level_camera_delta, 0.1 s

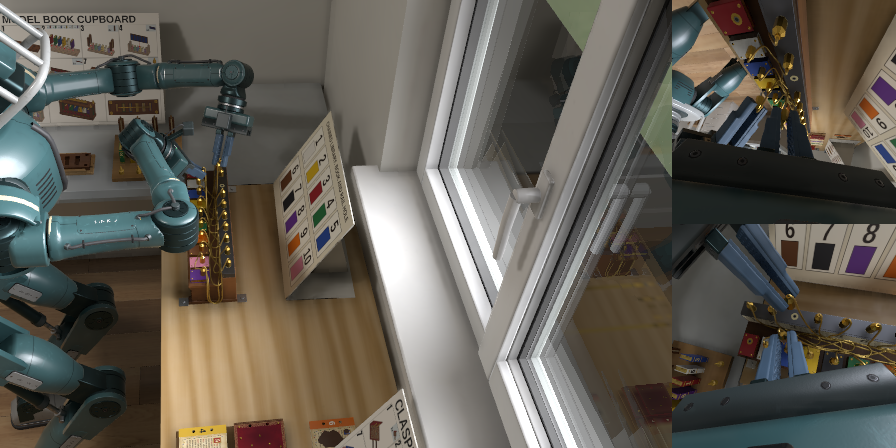R -228 1203 1395, 55 75 37, 55 1 -83, 10. L -179 1183 1416, -15 78 -61, 97 -1 -25, 10. Base. Camera 1349, 6 69 72, 100 -8 0

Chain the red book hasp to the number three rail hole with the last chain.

R489513548502500498490 L502509502500500500490
